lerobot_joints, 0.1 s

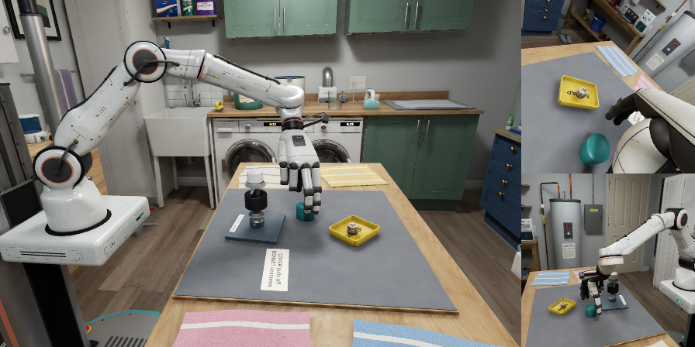R joints -21 39 75 -64 91 83, 711 109 938, -1 0 -100, 24 -97 0, 125, tips 21 -7 177, 34 139 178, 9 140 178, -14 57 93, -30 55 85. Torso joints 486. Camera 698 -741 1331, -12 93 -35, 99 12 -3
{"j1.pos": -21.2, "j2.pos": 38.6, "j3.pos": 74.7, "j4.pos": -64.5, "j5.pos": 90.8, "j6.pos": 82.6, "grip.pos": 91, "thumb_x.pos": 21.1, "thumb_y.pos": -6.6, "thumb_z.pos": 176.8, "index_x.pos": 33.7, "index_y.pos": 138.7, "index_z.pos": 178.4, "middle_x.pos": 9.2, "middle_y.pos": 140.0, "middle_z.pos": 178.5, "ring_x.pos": -14.0, "ring_y.pos": 56.8, "ring_z.pos": 93.5, "little_x.pos": -30.2, "little_y.pos": 55.4, "little_z.pos": 84.5, "t1.pos": 485.7}

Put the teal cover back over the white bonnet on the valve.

{"j1.pos": -20.8, "j2.pos": 39.2, "j3.pos": 75.6, "j4.pos": -64.0, "j5.pos": 89.1, "j6.pos": 84.0, "grip.pos": 77, "thumb_x.pos": 21.1, "thumb_y.pos": 4.4, "thumb_z.pos": 176.8, "index_x.pos": 33.7, "index_y.pos": 128.7, "index_z.pos": 178.4, "middle_x.pos": 9.2, "middle_y.pos": 128.9, "middle_z.pos": 178.5, "ring_x.pos": -14.0, "ring_y.pos": 56.7, "ring_z.pos": 93.4, "little_x.pos": -29.8, "little_y.pos": 55.5, "little_z.pos": 84.7, "t1.pos": 485.7}
